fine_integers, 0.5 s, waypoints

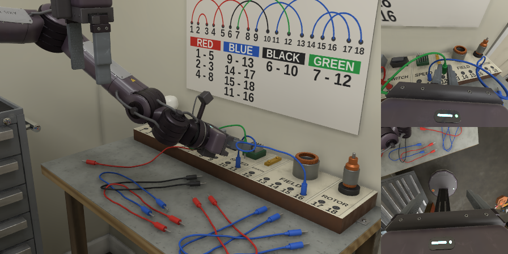R 304 -53 379, 0 0 -100, 0 -100 0, 110. L 712 66 120, 92 -11 -38, -11 -99 2, 12. Base. Camera 106 -675 512, 49 80 -34, 85 -52 0
30364,-5320,37887,31409,-7,-19,11000,71228,6557,11952,25428,-1195,17107,1151,0,0,0

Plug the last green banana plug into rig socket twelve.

30356,-5298,37890,31407,-8,-37,11000,72928,6254,8738,25302,-1441,17401,0,1,-4,-1
